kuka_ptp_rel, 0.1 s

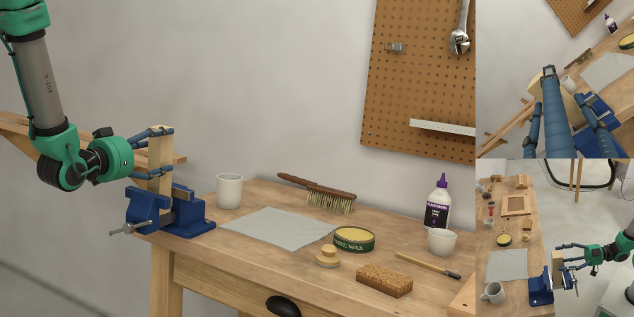R joints 33 -5 61 105 12 -72 -4, 602 -447 236, 71 -71 0, -71 -71 0, 93. Torso joints 148. Camera -767 -399 562, 95 -17 -24, -16 -99 6

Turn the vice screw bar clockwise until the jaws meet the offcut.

PTP_REL {A1 -0.52, A2 -2.05, A3 -0.62, A4 2.88, A5 0.67, A6 1.78, A7 -0.33}
GRIP(52.5)
